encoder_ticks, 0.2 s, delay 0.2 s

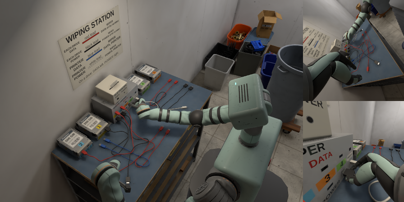R joints 52 4 -18 54 -9 -93 160, 687 -194 38, 72 -3 -69, 4 -100 9, 9, tips 13 24 104, 13 54 105, 5 38 53. L joints 33 51 16 117 135 -136 22, 416 314 233, 15 8 -99, -42 91 0, 11, tips 13 -23 104, 13 -56 105, 5 -37 62. Torso joints 289. Base. Camera 36 626 1132, 38 -59 -71, -84 -54 0
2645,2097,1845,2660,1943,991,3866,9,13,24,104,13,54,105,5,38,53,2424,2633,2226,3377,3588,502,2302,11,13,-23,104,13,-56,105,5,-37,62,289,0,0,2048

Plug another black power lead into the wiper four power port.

2669,2083,1853,2616,1933,983,3894,0,16,42,99,16,36,99,5,38,53,2426,2632,2225,3374,3587,501,2301,11,13,-23,104,12,-56,105,5,-37,62,289,0,0,2048
